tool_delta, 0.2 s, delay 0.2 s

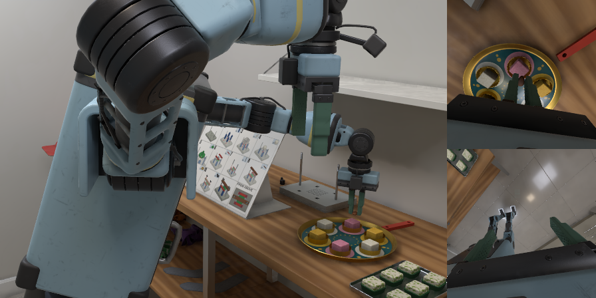R 126 161 692, 0 100 0, 8 0 -100, 110. L 399 534 1343, 0 100 0, 91 0 -42, 14. Base. Camera 603, 0 25 97, 100 -2 0

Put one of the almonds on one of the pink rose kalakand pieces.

R500500500 L505495505500500500499 B500500500
